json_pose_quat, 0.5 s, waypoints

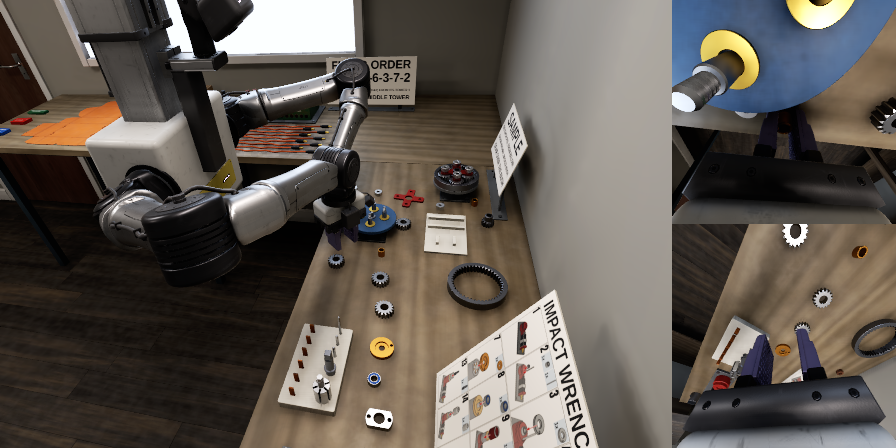R 447 -129 179, 1 0 -100, 68 73 1, 32. L 366 92 18, 0 -1 -100, 0 -100 1, 17. Base. Camera 623 -770 727, -22 76 -61, 97 22 -8
{"right": {"position": [0.447, -0.129, 0.179], "rotation": [0.002, 0.364, 0.931, 0.002], "gripper": 0.032}, "left": {"position": [0.366, 0.092, 0.018], "rotation": [0.004, 1.000, -0.002, 0.002], "gripper": 0.017}, "base": [0.000, 0.000, 0.000]}

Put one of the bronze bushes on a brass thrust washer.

{"left": {"position": [0.387, 0.104, 0.103], "gripper": 0.011}}
